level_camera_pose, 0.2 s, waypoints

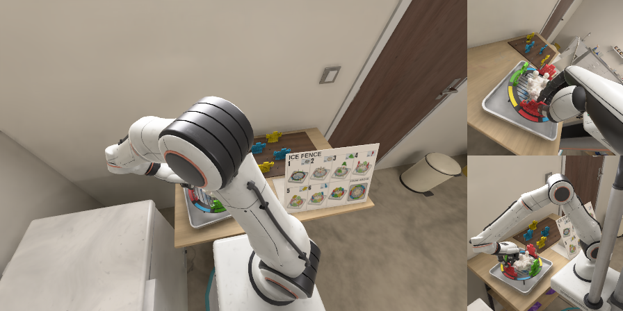R -189 659 389, 7 100 1, 95 -7 29, 2, tips 22 54 176, 34 76 178, 9 77 178, -15 60 80, -31 59 72. Base. Camera 1634, 0 77 63, 100 0 0
R453665347507600501595493529002t500500500i500500500m500500500r500500500l500500500 B500500500

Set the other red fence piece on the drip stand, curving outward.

R453666347507600501595493530000t502514496i498492497m499493496l501499501
